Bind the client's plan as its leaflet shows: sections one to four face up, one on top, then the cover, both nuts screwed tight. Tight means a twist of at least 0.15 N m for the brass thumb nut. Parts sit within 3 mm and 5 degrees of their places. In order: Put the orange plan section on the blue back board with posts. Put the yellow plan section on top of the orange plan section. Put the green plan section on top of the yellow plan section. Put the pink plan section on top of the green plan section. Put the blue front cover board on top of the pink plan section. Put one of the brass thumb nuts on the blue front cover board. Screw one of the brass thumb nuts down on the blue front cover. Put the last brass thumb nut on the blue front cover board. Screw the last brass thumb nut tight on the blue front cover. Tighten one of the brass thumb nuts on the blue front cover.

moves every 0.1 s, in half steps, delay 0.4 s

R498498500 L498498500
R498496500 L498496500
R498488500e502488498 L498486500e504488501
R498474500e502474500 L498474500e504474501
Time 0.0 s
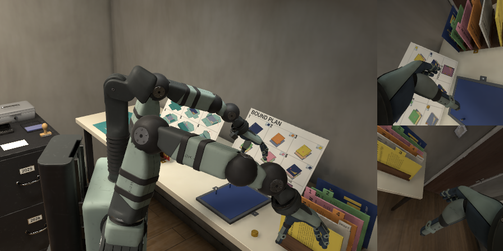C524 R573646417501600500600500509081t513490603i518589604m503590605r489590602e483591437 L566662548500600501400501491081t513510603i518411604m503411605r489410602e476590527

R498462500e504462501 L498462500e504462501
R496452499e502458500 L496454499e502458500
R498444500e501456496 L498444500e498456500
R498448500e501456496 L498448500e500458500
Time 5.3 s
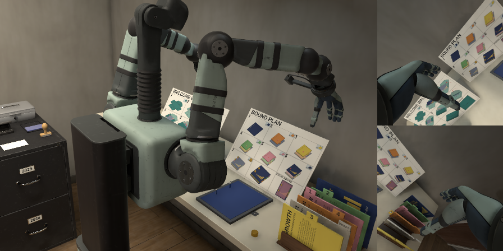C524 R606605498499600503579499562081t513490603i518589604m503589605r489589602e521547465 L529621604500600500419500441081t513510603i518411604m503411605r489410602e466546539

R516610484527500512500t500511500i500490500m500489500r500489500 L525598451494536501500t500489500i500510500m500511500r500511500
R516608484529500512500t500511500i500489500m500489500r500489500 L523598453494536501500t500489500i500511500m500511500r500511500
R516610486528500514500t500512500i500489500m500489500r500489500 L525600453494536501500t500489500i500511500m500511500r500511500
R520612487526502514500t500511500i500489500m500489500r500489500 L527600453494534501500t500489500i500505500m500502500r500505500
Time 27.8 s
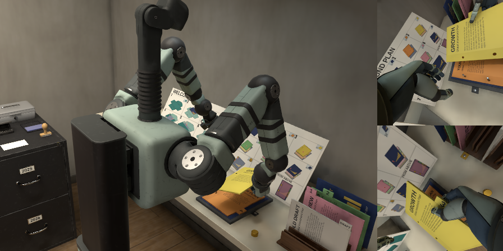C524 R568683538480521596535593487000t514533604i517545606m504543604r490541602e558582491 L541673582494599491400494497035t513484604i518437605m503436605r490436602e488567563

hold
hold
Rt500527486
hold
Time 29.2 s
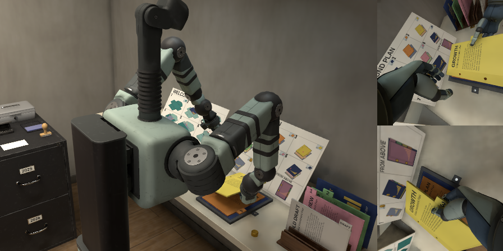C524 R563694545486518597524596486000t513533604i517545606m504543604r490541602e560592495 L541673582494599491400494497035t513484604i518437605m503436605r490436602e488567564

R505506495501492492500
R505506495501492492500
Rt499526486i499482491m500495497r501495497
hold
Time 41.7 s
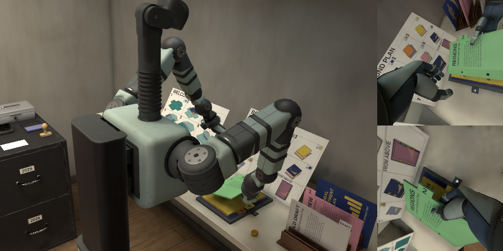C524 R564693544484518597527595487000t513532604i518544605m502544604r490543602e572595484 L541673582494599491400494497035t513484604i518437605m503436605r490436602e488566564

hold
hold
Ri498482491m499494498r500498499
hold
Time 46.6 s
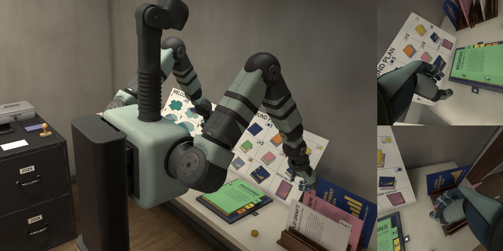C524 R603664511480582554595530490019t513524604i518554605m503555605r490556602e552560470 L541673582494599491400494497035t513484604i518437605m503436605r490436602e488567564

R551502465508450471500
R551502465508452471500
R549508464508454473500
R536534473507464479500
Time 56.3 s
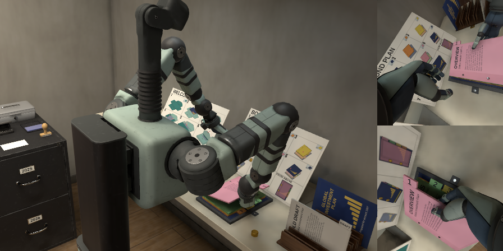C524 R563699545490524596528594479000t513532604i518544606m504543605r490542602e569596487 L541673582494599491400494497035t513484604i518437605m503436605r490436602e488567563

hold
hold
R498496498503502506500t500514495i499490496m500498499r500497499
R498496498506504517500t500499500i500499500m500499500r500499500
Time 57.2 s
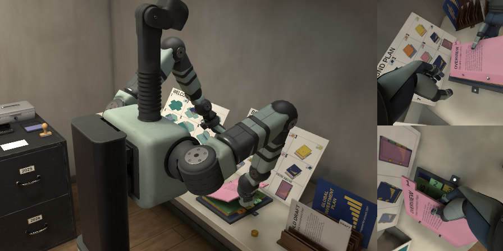C524 R563698545490522597521596480002t513529605i518544606m503544605r489543602e571597485 L541673582494599491400494497035t513484604i518437605m503436605r490436602e488567563

R501498496488502513500t500493499i500516498m500509500r501507499
R501500496475502505500t500493500i500515499m500508500r500508499
R501504496466500497500t500497501i500507500r501509499
R503506494462500495500t500501501i500499501r501507499
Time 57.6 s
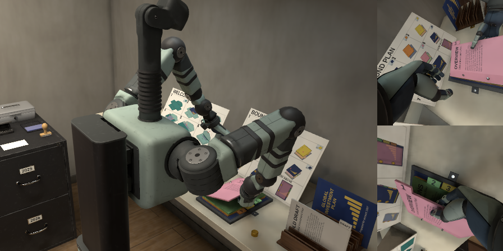C524 R563698545490517598506598483004t513528604i518544606m503546605r489546603e575599481 L541673582494599491400494497035t513484604i518437605m503436605r490436602e488567563

R505506495462500495500
R505506493460500495500r500499500
R505504493460500495500r499496501
R507506491460500495500
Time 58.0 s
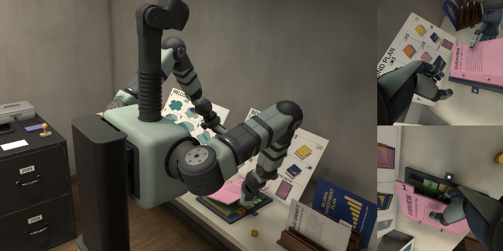C524 R563699544490535593503594465022t513522604i518558605m503555605r490557602e568591486 L541673582494599491400494497035t513484604i518437605m503436605r490436602e488567563

R510508487462500495500
R519508478464500495500
R531502468469500494500r500499500
R544482460477492491500e483486506
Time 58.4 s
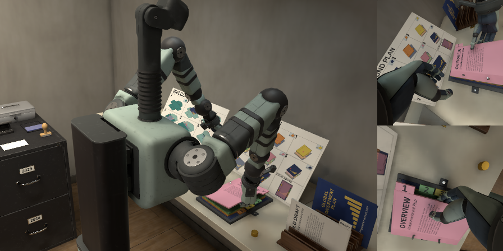C524 R565701543491560580506580441018t513524605i518555606m503554605r490557602e559587493 L541673582494599491400494497035t513484604i518437605m503436605r490436602e488567563

R554458457486480486500e478464495
R559428464495466479500
R563406470504456474500
R566394475506452473500
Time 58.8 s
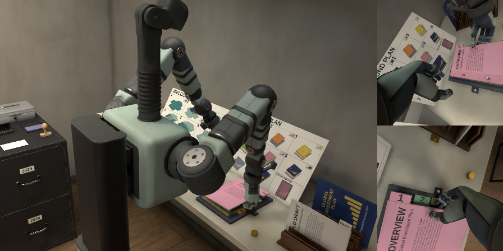C524 R570703538494577563509563423018t513524605i518555606m503554605r489556602e555586497 L541673582494599491400494497035t513484604i518437605m503436605r490436602e488567563

R566396473506450471500
R566412475506448471500
R566436477508450473500
R566458477508450473500
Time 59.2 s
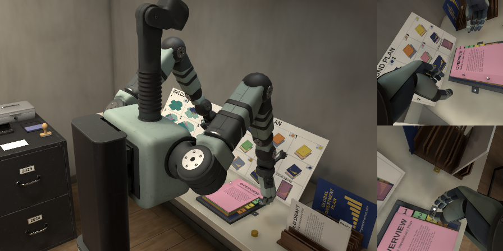C524 R582687530491580559537558427018t513524605i518555606m503555605r489555602e548572491 L541673582494599491400494497035t513484604i518437605m503436605r490436602e488567563

R568472475506450473500
R566480475506450473500
R564482476508450473500
R564480476508450471500
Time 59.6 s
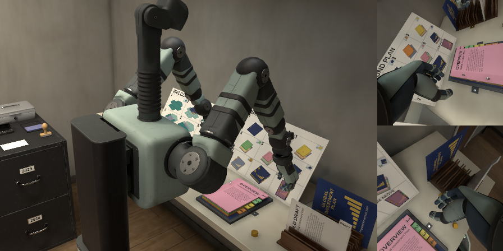C524 R596670525486580558571549450018t513524605i518555606m503555605r489555602e547564483 L541673582494599491400494497035t513484604i518437605m503436605r490436602e488567564

R564480476508450471500
R564480476508452473500e552522463
R566480477508452473500
R564480476506450473500
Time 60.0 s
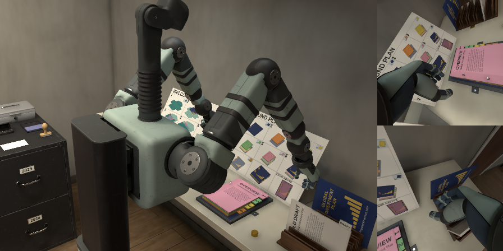C524 R610666520482581555593533482018t513524605i518555606m503555605r489555602e555565476 L541673582494599491400494497035t513484604i518437605m503436605r490436602e488567564

R564478476506450471500
R564480476508450471500
R562486478508452473500
R549514480507462479500
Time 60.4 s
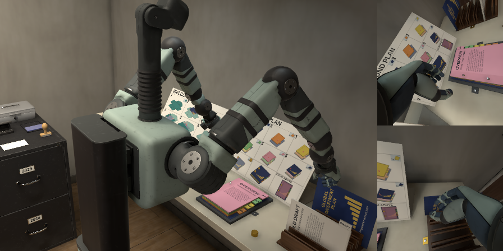C524 R624662515479583552598513517018t513524605i518555606m503555605r489555602e565570466 L541673582494599491400494497035t513484604i518437605m503436605r490436602e488567564

R536544487504474484500
R517560492503486490500
R502558498
R496548501
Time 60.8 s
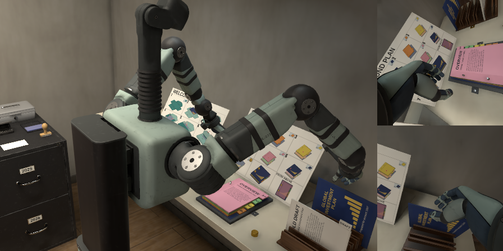C524 R637659509479585548586493551018t513524605i518555606m503555605r489555602e577581457 L541673582494599491400494497035t513484604i518437605m503436605r490436602e488567564

R496540501
R496524499
hold
hold
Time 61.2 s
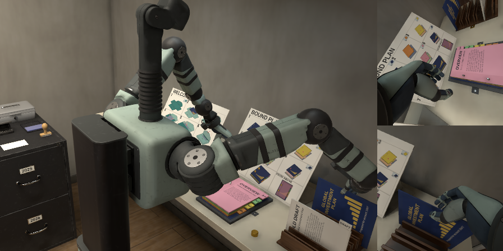C524 R641672508479586547580488558018t513524605i518555606m503555605r489555602e582592456 L541673582494599491400494497035t513484604i518437605m503436605r490436602e488566563

hold
hold
hold
R495496503
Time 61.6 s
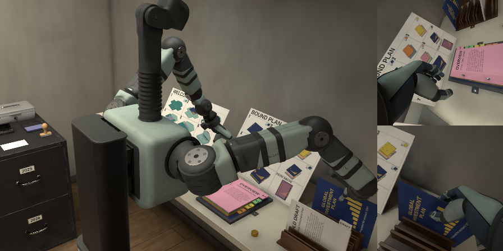C524 R640676508479586547580488558018t513524605i518555606m503555605r489555602e583595456 L541673582494599491400494497035t513484604i518437605m503436605r490436602e488566563

hold
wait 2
Rt500505500i500496500m500496500r500496500
Rt500506500i500494500m500495500r500495500
Rt500506500i500494500m500495500r500495500
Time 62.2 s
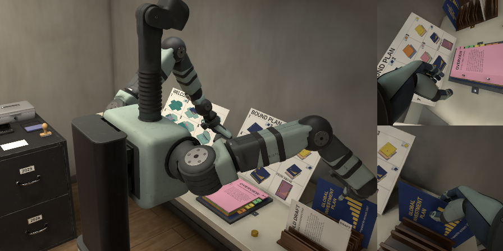C524 R640676508479586547580488558018t513524605i518555606m503555605r489555602e583595457 L541673582494599491400494497035t513484604i518437605m503436605r490436602e488567563

Rt500506500i500494500m500495500r500494500
Rt500506500i500494500m500495500r500494500
Rt500506500i500494500m500495500r500494500
Rm500494500r500495500
Rt501512495i499493497m500497498r500497499
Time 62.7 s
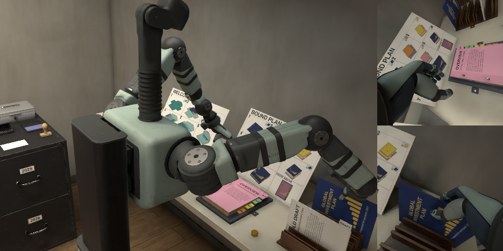C524 R640676508479586547580488558007t513530605i518549606m503550605r489550602e583595456 L541673582494599491400494497035t513484604i518437605m503436605r490436602e488567563

R496498499t502524488i498487493m501495496r501495498
Rt504533481i498483491m501494495r501494497
Rt504531483m501493496
Ri500482491
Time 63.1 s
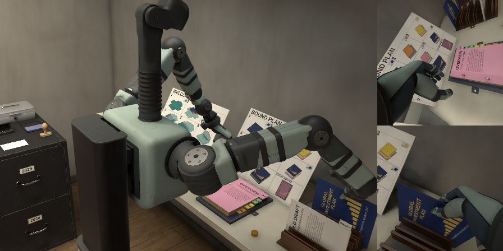C524 R640676508479586547580488558000t513532606i518545606m503545606r489545603e583595456 L541673582494599491400494497035t513484604i518437605m503436605r490436602e488567563

R498484500m500492496
R496464499
R496434501
R494406501
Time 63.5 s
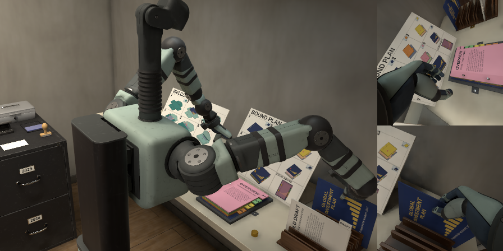C524 R640676508479586547580488558000t513535604i518544605m504545605r489545603e583595456 L541673582494599491400494497035t513484604i518437605m503436605r490436602e488567563

R483386506501506508500
R462384513501516520500
R443394520504524533500i498482491m501494497
R428404526506530541500
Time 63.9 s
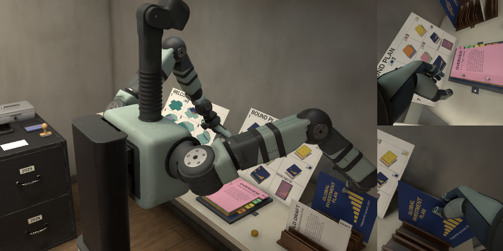C524 R640664508479586547580488558000t513535604i518544605m503545605r489545603e580586455 L541673582494599491400494497035t513484604i518437605m503436605r490436602e488566563

R421412530508534545500e433428503
R422416528506534545500
R422426528506534545500
R419438529508536547500
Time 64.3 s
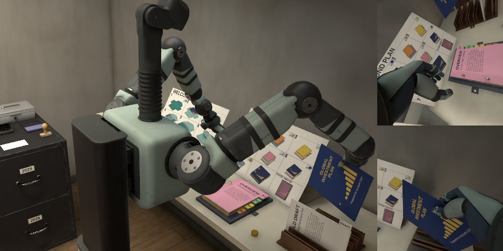C524 R630642513470578555590504544000t513535604i517544606m503544604r489542602e568568454 L541673582494599491400494497035t513484604i518437605m503436605r490436602e488566563

R420480527508534545500
R422530526506534545500
R422576526506534545500
R426600526506532543500
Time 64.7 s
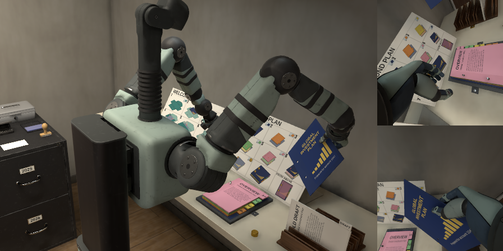C524 R614626520462563568592532522000t513535604i517545606m503544604r489542602e553555453 L541673582494599491400494497035t513484604i518437605m503436605r490436602e488567564

R426610526506530541500
R426612524506532541500
R424612522506532541500e545552553
R422612524506532541500
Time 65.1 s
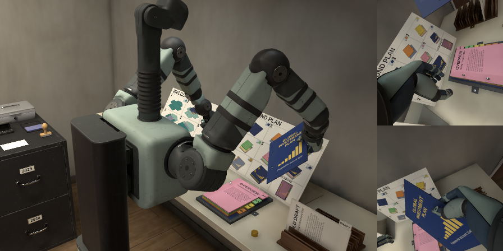C524 R598638526463546581580560503000t513535604i517545606m503544604r489542602e552555456 L541673582494599491400494497035t513484604i518437605m503436605r490436602e488567564

R422612526508532542500
R424612526508532542500
R432604525507528537500
R440590522504522531500
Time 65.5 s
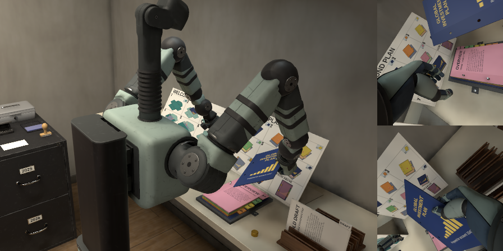C524 R583662533471531591558581491000t513535604i517545606m503544604r489542602e561565466 L541673582494599491400494497035t513484604i518437605m503436605r490436602e488567564

R455572520503514521500
R467554518t502530484m501495498r501498499
R482534514500502502500
hold
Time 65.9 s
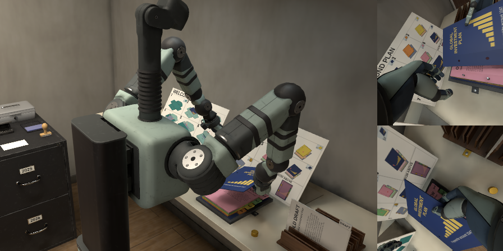C524 R570684539483520597532594486000t513535604i517545606m503544604r489542602e570584477 L541673582494599491400494497035t513484604i518437605m503436605r490436602e488567563

hold
R498498498
hold
hold
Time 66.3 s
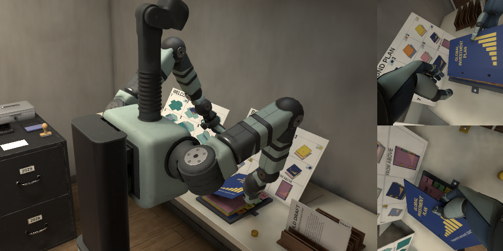C524 R565692542486519597527595486000t513535604i517545606m504544605r490543602e571592482 L541673582494599491400494497035t513484604i518437605m503436605r490436602e488567563

hold
hold
hold
R501498496
hold
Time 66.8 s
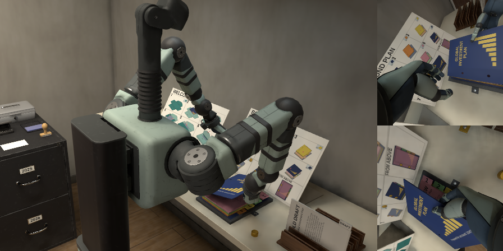C524 R565692542486519597527595485000t513535605i517545606m504544605r490543602e571592482 L541673582494599491400494497035t513484604i518437605m503436605r490436602e488567563

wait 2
R498508502506502503500
R497514504510502503500
R500512502508502503500t502529484
hold
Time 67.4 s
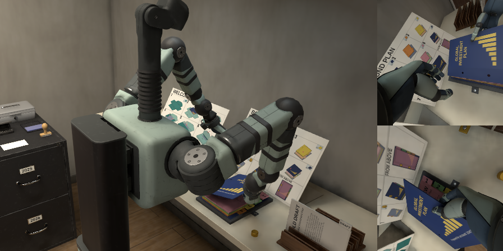C524 R566692542486519597527595485000t513535605i517545606m504544605r490543602e571592482 L541673582494599491400494497035t513484604i518437605m503436605r490436602e488567564

R498500498
hold
hold
R498498498
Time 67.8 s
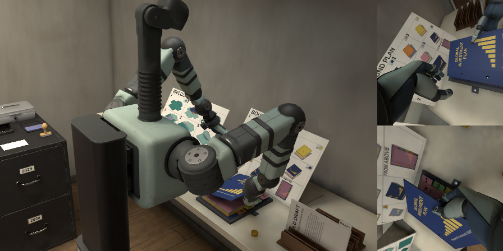C524 R566694542486515598526596489000t513535605i517544606m504544605r490543602e574596481 L541673582494599491400494497035t513484604i518437605m503436605r490436602e488567564

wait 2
R496502499
R494506499
R494508501498500498500
R496506501497500495500
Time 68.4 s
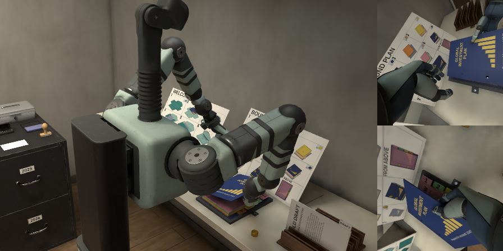C524 R566694542486515598526596489000t513535605i517544606m504544605r490543602e574596481 L541673582494599491400494497035t513484604i518437605m503436605r490436602e488567563

R498504502496500497500
hold
hold
hold
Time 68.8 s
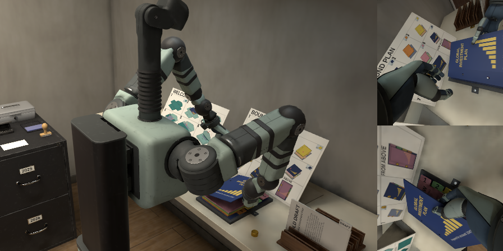C524 R565696542486516598526596488000t513535605i517544606m504544605r490543602e573597483 L541673582494599491400494497035t513484604i518437605m503436605r490436602e488567564

hold
hold
R498498500499502508500t501522489i499486494m500497498r500498499 L450492525502488500500t500501500i500499500
R498498500500502516500t500508497i500495498m500499499r500499500 L402484551502476500500
R496498499499504522500t500499500i501500500m500501500r500501500e507502491 L376480564502470498500
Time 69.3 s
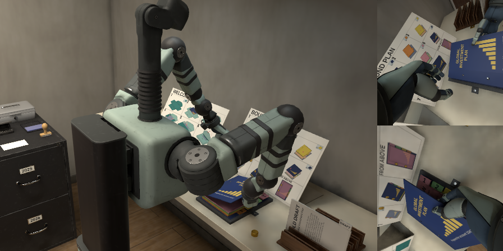C524 R565696543487517598527595487000t513535604i517545606m504544605r490543602e573597483 L541673582494599491400494497035t513484604i518437605m503436605r490436602e488567563

R496498499499504522500i502501500 L374482564502470498500
R498498500499504522500t501500500m500501500r500501500 L380482564502472500500
R500500500497502522500i500502500m500501500r500501500 L384482565502472502500
R502502498486502514500t500498499i500503500m500503500r500503500 L384484565504470501500
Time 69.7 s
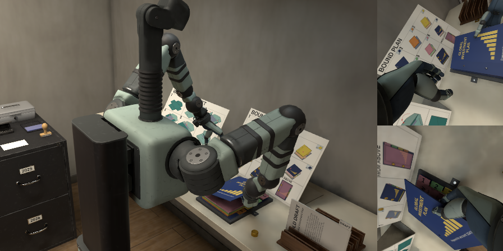C524 R565696543487516598517598486000t513533605i516545606m503545605r490544602e574597481 L525671591495600492402494483036t513485604i518436605m503436605r490436602e478562567

R501502496471502502500t500494499i500506500m500507500r500508499 L382486565504470501500
R501504494462500495500t500490499i500508500m500509500r500508499 L382488569502472500500
R503504494460500495500t500493500i501506500r500508499 L381490573502472500500
R505506493460500495500t500497500m500503500r500507499 L385494573502470500500e472514516
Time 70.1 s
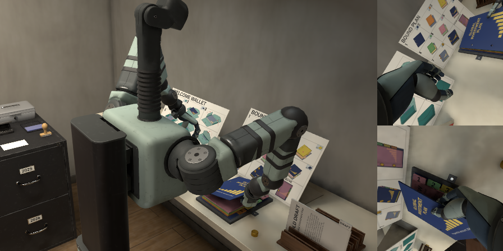C524 R565696543486518597503598482003t513531605i517547606m503547605r490547603e574596480 L500667605497600493407495463036t513485604i518436605m503436605r490436602e461559571

R507506493461500493500 L389494574504470501500e483518520
R509508491461500493500 L393496574504470503500
R509506491461500493500r500498501 L390498578504470501500e469530532
R510508485463500493500r500497501 L388500578504470501500e467536536
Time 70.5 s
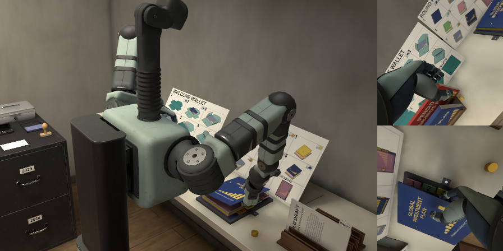C524 R565698542487544589506590456019t513523604i518554605m503555605r490557602e565588488 L476665621499600494417496444036t513485604i518436605m503436605r490436602e449560574

R517506480465500493500r500496501 L388502580502470500500
R529502466469500494500e495506507 L390502580504470501500
R536496458475494495500r500497500 L394506578504472501500
R531486466485476490500 L402520580504472501500
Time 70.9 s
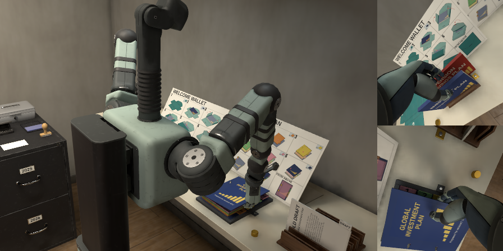C524 R568701540490568573509574433019t513524604i518555606m503555605r490558602e556585495 L453665638499600496431497428036t513485604i518436605m503436605r490436602e443565580

R519476482494456485500r500499500e481480504 L412542581504470501500
R507472493498446484500r500501500e486478496 L435576580504474501500
R503472496502444484500e496478487 L459598575504478501500
R505474495502448484500e493480489 L480602560502482502500
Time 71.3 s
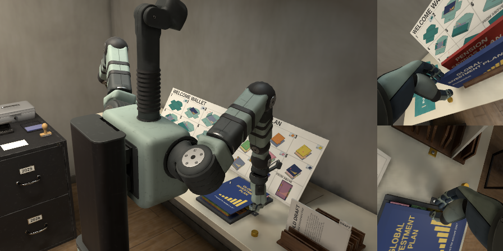C524 R574700532489580559518560422019t513524604i518555606m503555605r490554602e554584496 L431667656500600498448498415036t513485604i518436605m503436605r490436602e431576586

R507474495502450484500 L490594547502486502500
R505474495502450484500e491480493 L496586532504490501500
R503474496504448486500e498480488 L496580516504494501500
R503470496504444484500e492478487 L497558504
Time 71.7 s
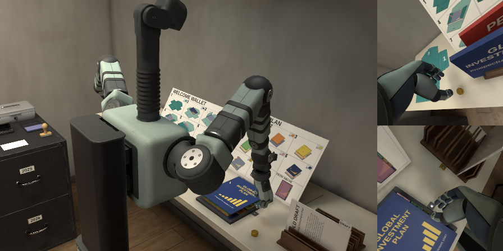C524 R575695531478582552553555435019t513524604i518555606m503555605r490555602e552579494 L421686672500600498462499407036t513485604i518436605m503436605r490436602e423597594

R503472496502444484500 L500524498
R503470496502444484500
R503470496502444484500 L503496494
R503472496502444484500
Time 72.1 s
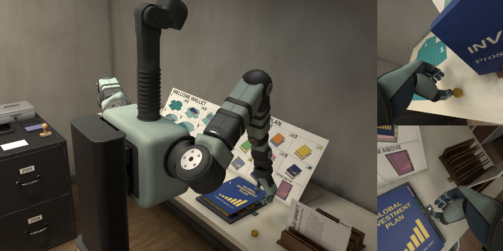C524 R575690531469585543579548462019t513524604i518555606m503555605r490555602e550575492 L419702677499600499467499406036t513485604i518436605m503436605r490436602e421614597

R503472496502444484500
R503470496502444484500
R503470496502444482500
R501470496502444484500
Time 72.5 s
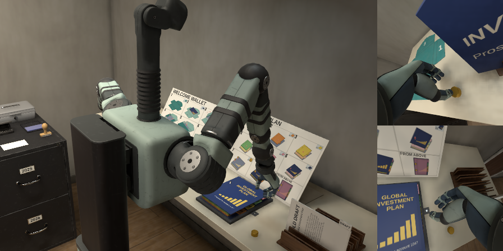C524 R576684530464589530592538498019t513524604i518555606m503555605r490555602e547570489 L420703677500600500467500406036t513485604i518436605m503436605r490436602e421615597

R501470496504444484500
R501472496504444484500
R503472496502444484500
R501470496502442484500
